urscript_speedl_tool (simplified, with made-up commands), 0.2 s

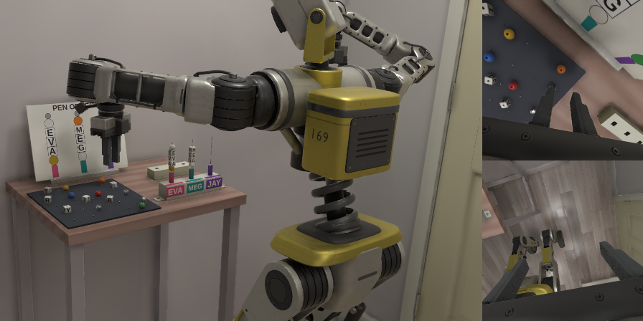R 246 230 1543, 0 100 0, 79 0 61, 110. L -320 431 1416, 1 100 -1, 41 0 91, 25. Base. Camera 501, 2 28 96, 100 -6 0

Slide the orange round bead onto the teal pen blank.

right: speedl(in_tool([0.000, 0.000, 0.000, 0.00, 0.00, 0.00]), a=5)
right: rq_move(0)
left: speedl(in_tool([0.091, -0.028, 0.095, 0.01, 0.02, -0.21]), a=5)
left: rq_move(196)
set_base([0.000, 0.000, 0.00])
